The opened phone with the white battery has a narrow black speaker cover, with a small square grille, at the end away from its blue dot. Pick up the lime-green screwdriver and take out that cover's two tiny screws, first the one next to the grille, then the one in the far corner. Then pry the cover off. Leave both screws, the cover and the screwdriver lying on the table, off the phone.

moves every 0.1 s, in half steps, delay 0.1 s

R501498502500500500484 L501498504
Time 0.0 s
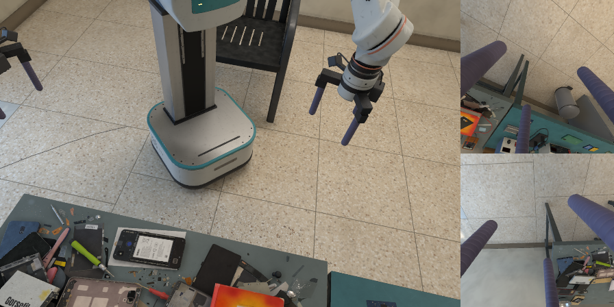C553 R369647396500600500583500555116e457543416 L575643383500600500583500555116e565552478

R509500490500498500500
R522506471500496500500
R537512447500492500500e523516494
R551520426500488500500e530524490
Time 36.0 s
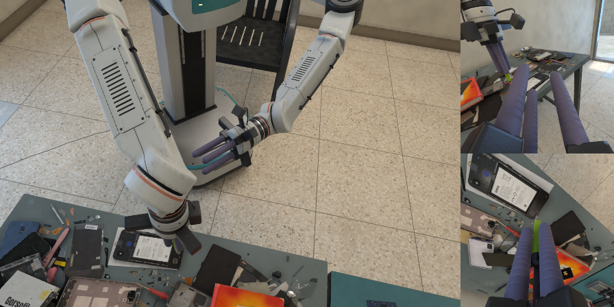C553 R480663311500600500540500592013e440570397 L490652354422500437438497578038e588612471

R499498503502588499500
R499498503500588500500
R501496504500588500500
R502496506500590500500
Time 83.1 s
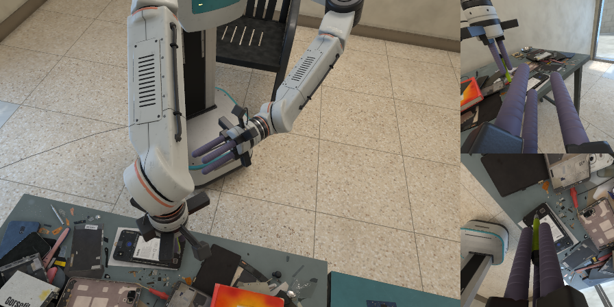C553 R480663311501600500495500400013e466566404 L490652354422500437438497578038e588612471

R499498504501594502500e558544508
R501498504500590500500e547546503
R501498504500578500500e537544502
R501498504500544500500
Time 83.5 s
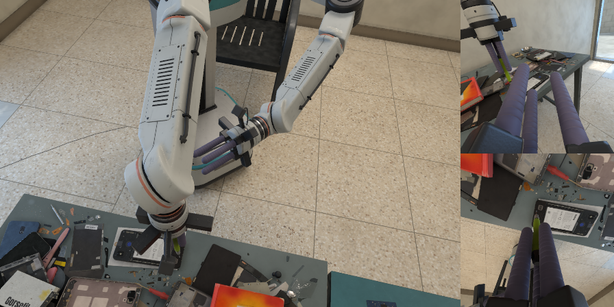C553 R480663311500600500432500427013e480572407 L490652354422500438438497578038e587612471

hold
hold
R499500504
R500504506
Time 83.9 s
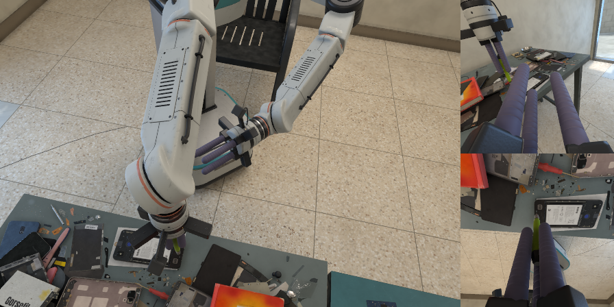C553 R480663311500600500424500435013e483575407 L490652355422500437438497578038e587612471

R500506506
R500504506
R499506504
R499510504502494499500
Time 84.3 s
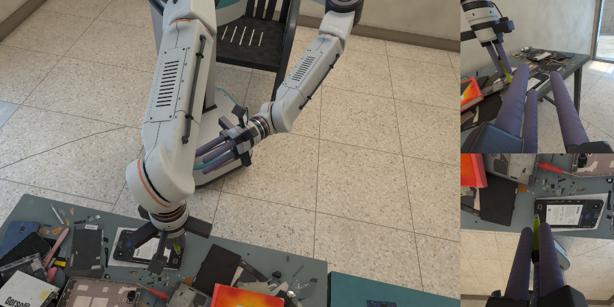C553 R480663311500600499424500435013e483575408 L490652355422500437438497578038e587612471

R499510503502462499500e478506484
R499510504500428500500e463486483
R499510504500412500500e447478482
R501510504500404500500e439482476
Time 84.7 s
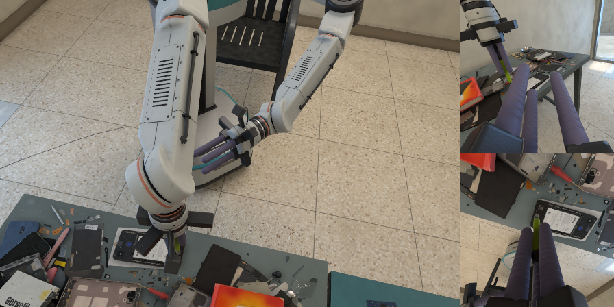C553 R480663311500600499452499412013e479572406 L490652355422500438438497578038e587612471

R501510502500402500500e435488476
R501510502502404499500e428496476
R499510504502406499500e424502475
R499510504499408498500e435506478
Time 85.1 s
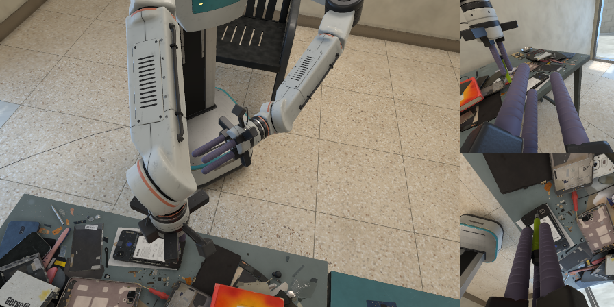C553 R480663311499600500522500403013e465566403 L490652355422500437437497578038e587612471

R499510504499410498500e456512483
R501510504500410500500e470518485
R501510504501410502500
R499510503502410499500
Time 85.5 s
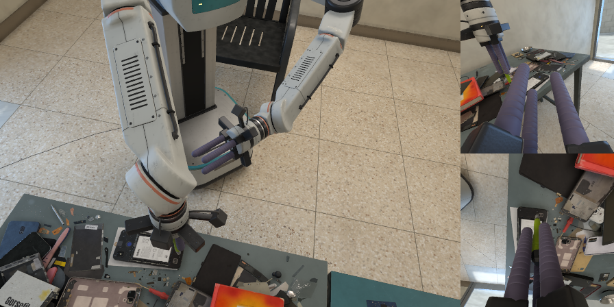C553 R481664311500600499579499439013e454565400 L490652355422500437437497578038e587612471

R497510503502410499500
R497510505500408500500
R497510505500408500500
R497510505501410502500
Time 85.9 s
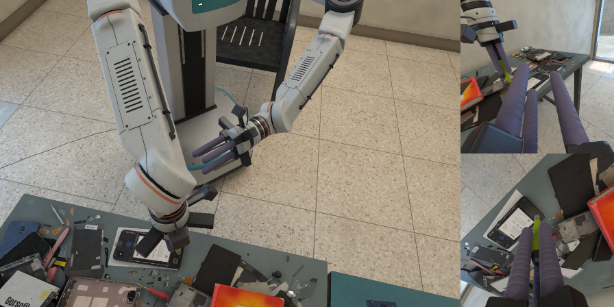C553 R481664311501600499600499503013e449567399 L490652355422500437438497578038e587612471

R497510505501410502500
R497510505500410500500
R497510503500410500500
R497510503501410502500
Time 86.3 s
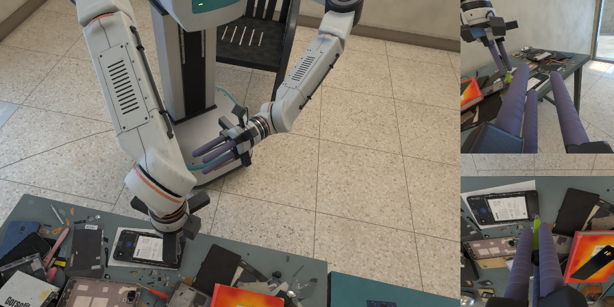C553 R481664311501600500576500565013e445568398 L490652355422500437438497578038e587612471

R497510503501410502500
R497510505500410500500
R497510505500410500500e480526490
R497510503500410500500e482530489
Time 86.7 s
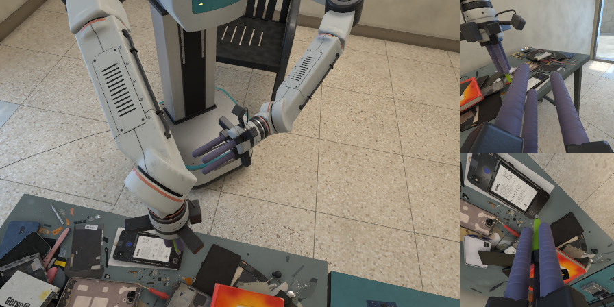C553 R481664311501600500518500598013e441570397 L490652355422500437438497578038e587612471

R497510503500410500500e486528490
R497510503498410501500e489524491
R499510503499410503500e491528492
R499510503501408502500e494530494
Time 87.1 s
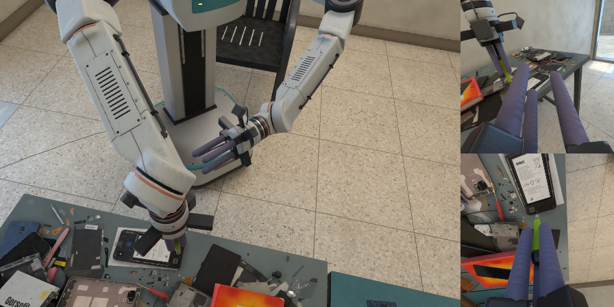C553 R481664311501600500452501588013e436574396 L490652355422500438438497578038e587612471

R497510503500408500500e491526492
R497510503500410500500e492524494
R497510503500410500500e493528492
R499510503500412500500
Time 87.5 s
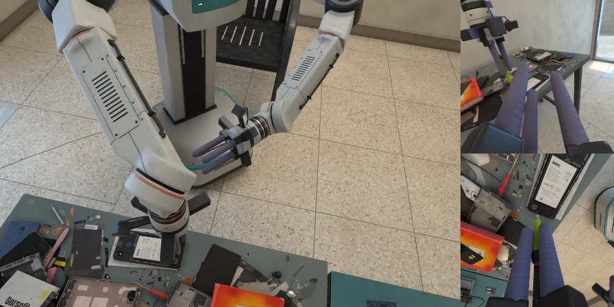C553 R481664311500600500407500538013e433577395 L490652355422500437438497578038e587612471

R499510503498414501500
R497510505498414501500
R497510505500412500500
R497510503500420500500
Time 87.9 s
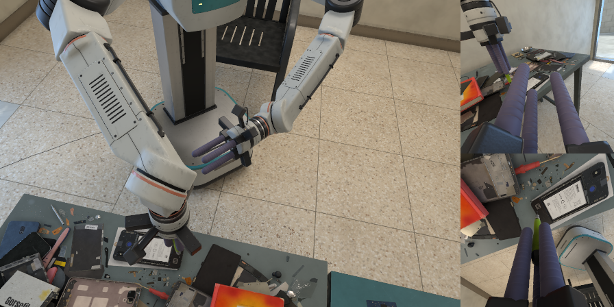C553 R481664311500600499404500473013e430580394 L490652355422500437438497578038e587612471

R499510503500454500500
R499510503501484502500
hold
hold
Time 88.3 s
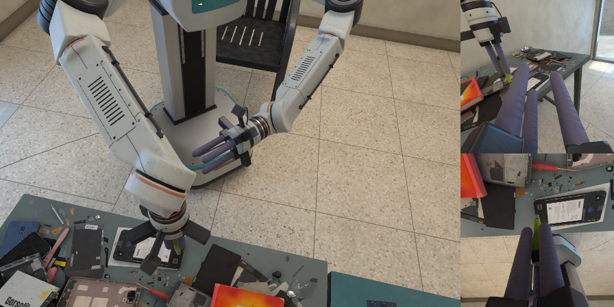C553 R481664311500600500416500447013e430582394 L490652355422500437438497578038e587612471

R497498503500500500500
R497490503500506500500
R499488503500536500500
R502490506500568500500
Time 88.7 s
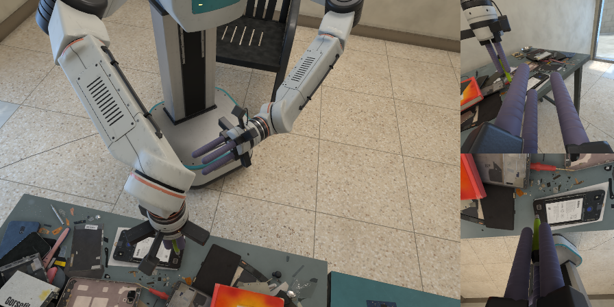C553 R480663310500600500413500452013e429581394 L490652354422500437438497578038e587612471

R502492506500582500500e513496502
R499496504500586500500
R499498503500586500500
R501496502500586500500
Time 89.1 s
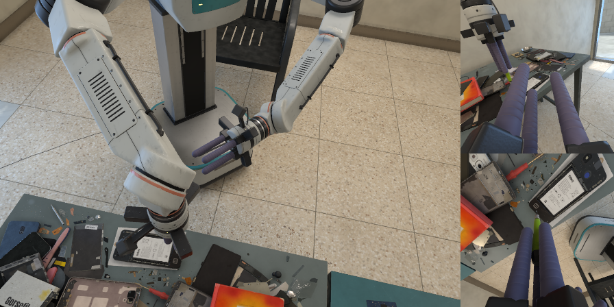C553 R480663311500600500401500512013e431578395 L490652355422500437437497578038e588612472

R501496504500588500500
R499496504500588500500
R499496504500588500500
R501498504500588500500e521500499
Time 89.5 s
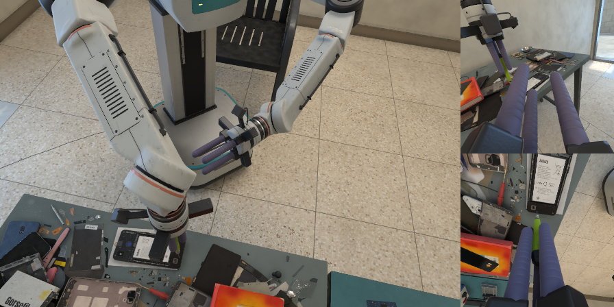C553 R480662311500600500430500572013e434574396 L490652355422500438438497578038e588612471

R501496502500588500500
R499496503502588499500
R499496504500588500500
R501498504500588500500
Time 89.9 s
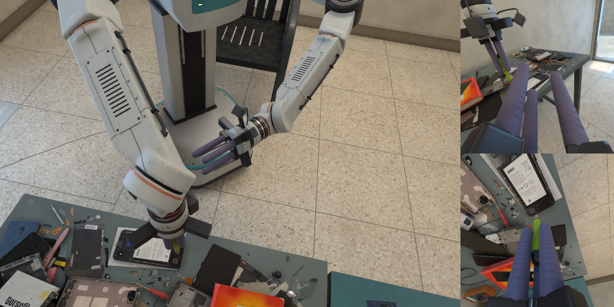C553 R480662311500600500491500600013e437572396 L490652354422500437438497578038e588612471

R501496504500588500500
R499496504500588500500
R499496504500588500500
R501498504500588500500e521506499
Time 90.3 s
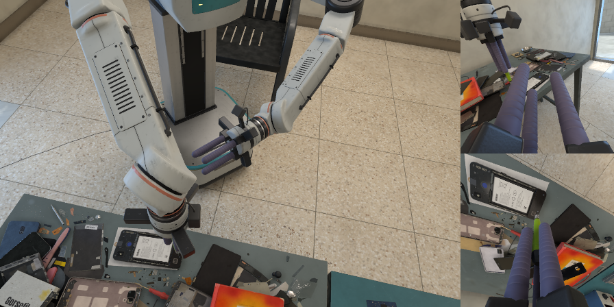C553 R480662311500600500555500583013e442568398 L490652354422500437438497578038e588612471

R501498502500590500500
R499498503500590500500
R499496504500588500500
R501496504500588500500
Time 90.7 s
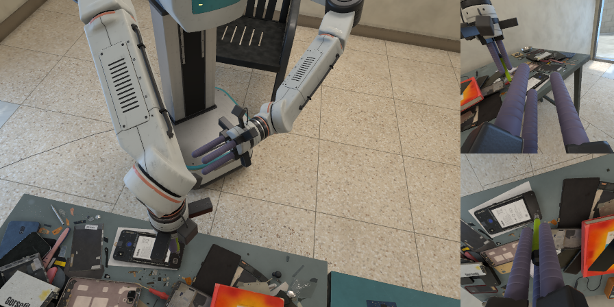C553 R480662311500600500596500529013e446567399 L490652354422500437438497578038e588612471

R501496504500588500500
R499496504500588500500
R499496504500588500500
R501496504500588500500
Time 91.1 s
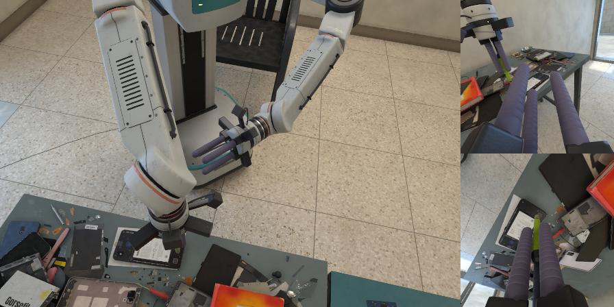C553 R480662311500600500593500462013e451565400 L490652354422500437438497578038e588612471

R501498504500588500500
R499498503500588500500
R499498504500588500500e537512502
R499498504500592500500e558514508
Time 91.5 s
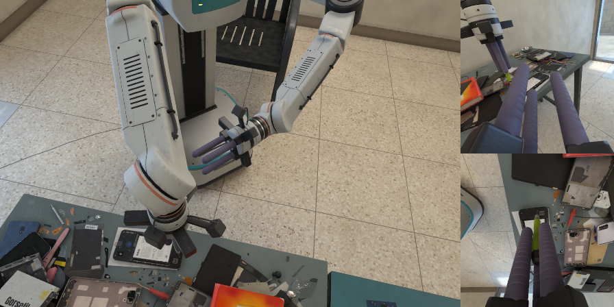C553 R480662311500600500548500412013e456565401 L490652354422500437438497578038e588612471

R501498504500596500500e572522512
R501498504500596500500e573532511
R501496504500596500500e568540509
R501496504500594500500e557544506
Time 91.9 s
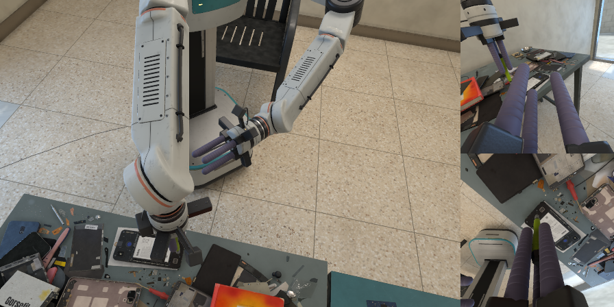C553 R480662311500600500477500403013e470567405 L490652355422500438438497578038e588612471

R501498504500590500500e548546505
R501498504500578500500e536544500
R501498504500544500500
hold
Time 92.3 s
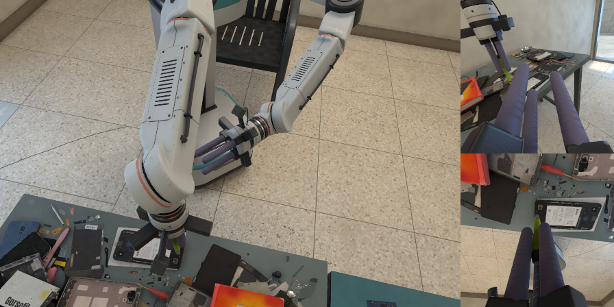C553 R480662311500600500425500434013e482574407 L490652354422500438438497578038e588612471

hold
hold
R501500504
R501504504
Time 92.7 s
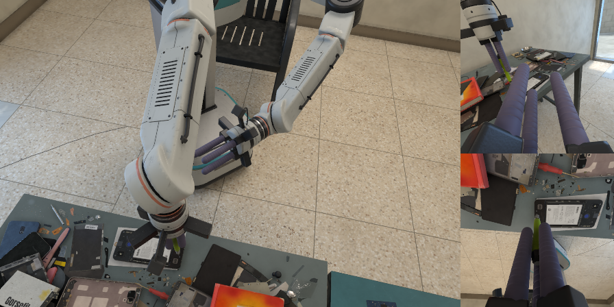C553 R480662311500600500424500435013e482575407 L490652355422500437438497578038e588612471

R501506504
R499504504
R499506504
R499510504500494500500
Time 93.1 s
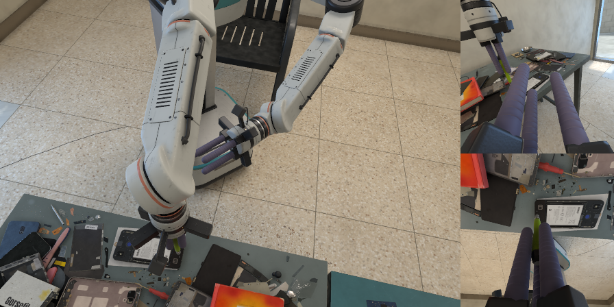C553 R481663311500600499424500435013e482575407 L490652355422500438438497578038e588612471

R499510504503462501500e481506487
R499510504503428501500e461488484
R499510503500412500500e447478482
R499510503499404498500e440480480
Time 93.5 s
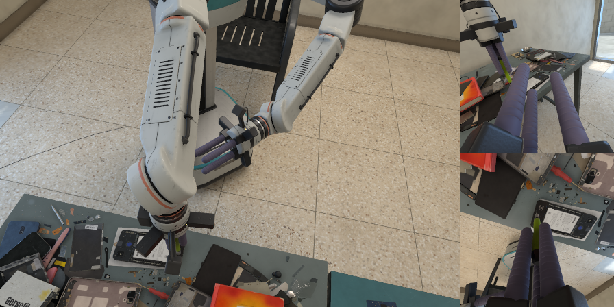C553 R480663311499600500452500412013e479573406 L490652355422500438438497578038e587612471

R499510504502402499500e434488478
R499510504502404499500e429494478
R499510504500406500500e427500476
R501510504499408498500e434508478
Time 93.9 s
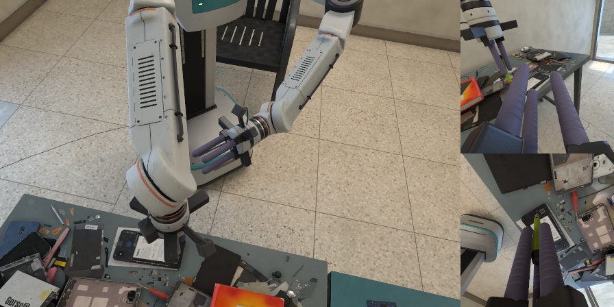C553 R480663311499600500522500403013e465567403 L490652355422500437437497578038e587612471

R499510504501410497500e456514483
R499510504502410499500e472518486
R499510504501410502500
R499510504500408500500
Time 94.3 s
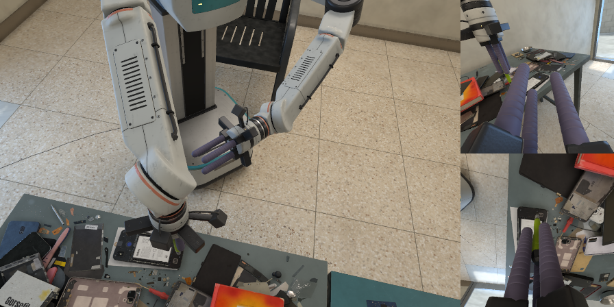C553 R481663311500600500579500439013e454566400 L490652355422500437437497578038e587612471

R497510505500410500500
R497510505500410500500
R497508505501410502500
R497508505501410502500
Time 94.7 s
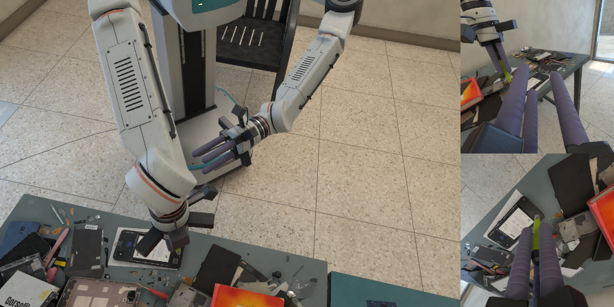C553 R481663311500600499600500502013e449566399 L490652355422500437438497578038e587612471

R497510505503410501500
R497510505502408499500
R497508505500410500500
R497508505500410500500
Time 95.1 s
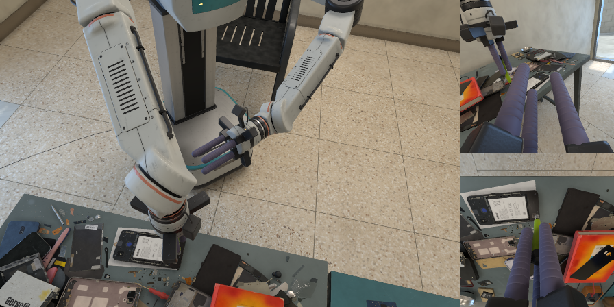C553 R481663311501600500576500565013e445568398 L490652355422500437438497578038e587612471

R497510505501410502500e483530487
R497508503501410502500
R497508503500410500500
R497508503500410500500
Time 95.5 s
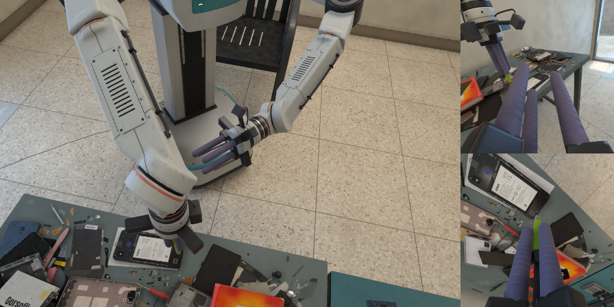C553 R481663311500600500518500598013e440571397 L490652355422500437437497578038e587612471

R499508504498408501500
R499508504500408500500
R499508503501410502500
R497508503501410502500
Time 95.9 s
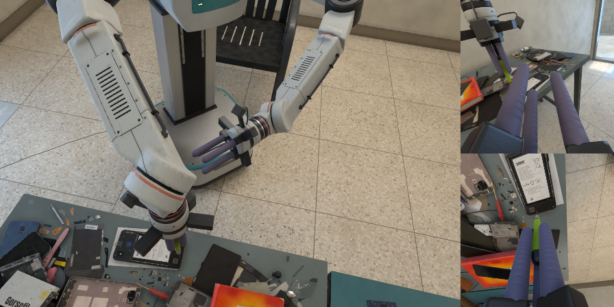C553 R481663311500600500452500588013e436574396 L490652355422500438438497578038e587612471

R497508503500410500500
R497508505500412500500e487530492
R499508504498414501500
R499508503500414500500
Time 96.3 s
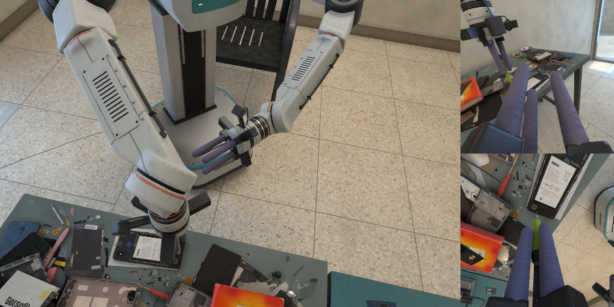C553 R481663311500600500408500539013e433577395 L490652355422500437438497578038e587612471

R499508503500414500500
R499508503500414500500
R499508504500412500500
R497508505500418500500
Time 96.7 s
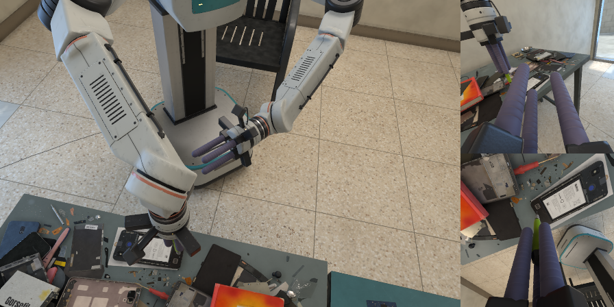C553 R481663311500600500403500475013e431580394 L490652355422500437438497578038e587612471

R497508503500450500500
R497508503500482500500
hold
hold
